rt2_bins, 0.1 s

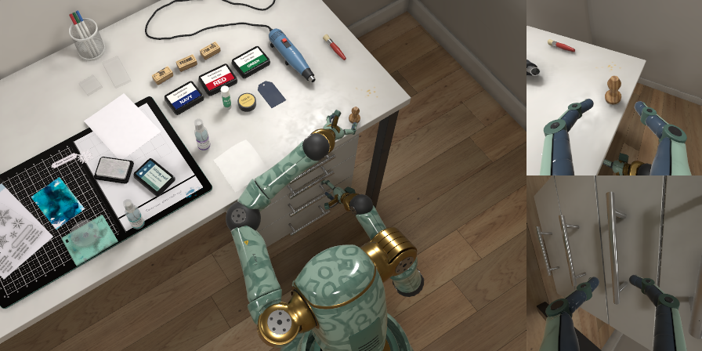R 473 -227 460, 82 14 -55, 56 0 83, 30, tips 0 -21 96, 0 20 97. L 467 -274 820, 36 -81 -47, -91 -41 0, 41, tips 0 26 97, 0 -26 97. Camera -267 364 2324, 42 -22 -88, -53 -84 -5

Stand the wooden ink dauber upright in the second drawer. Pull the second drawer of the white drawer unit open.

0 132 129 125 128 128 128 164 128 128 128 128 128 128 130 123 125 128 128 130 232 128 118 125 128 143 122
